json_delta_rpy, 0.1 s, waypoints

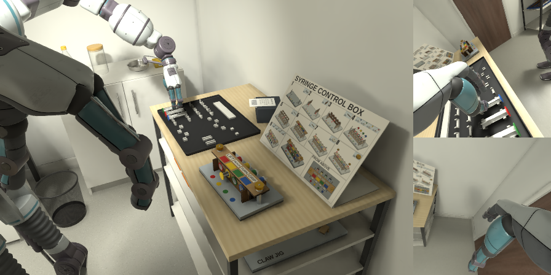R 591 -364 534, 0 0 -100, 100 0 0, 119, tips 21 -14 152, 30 130 154, 6 130 155. L 391 668 89, 0 0 -100, -53 85 0, 23, tips 21 -36 153, 33 -80 155, 9 -80 155. Base. Camera 769 -581 729, -16 82 -54, 99 14 -7

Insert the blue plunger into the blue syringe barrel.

{"right": {"position": {"x": -0.2, "y": 0.1, "z": 0.3}, "rotation": {"roll": -0.1, "pitch": 0.0, "yaw": -0.1}, "thumb": {"thumb_x": 0.0, "thumb_y": 0.1, "thumb_z": 0.0}}, "left": {"position": {"x": -0.4, "y": -1.0, "z": -3.4}, "rotation": {"roll": 0.1, "pitch": 0.0, "yaw": 0.0}, "thumb": {"thumb_x": 0.2, "thumb_y": -0.2, "thumb_z": 0.0}, "index": {"index_x": 0.0, "index_y": 0.8, "index_z": 0.0}, "middle": {"middle_x": 0.0, "middle_y": 0.8, "middle_z": -0.1}}, "base": {"forward": 0.0, "left": 0.1, "turn_left": 0.0}}
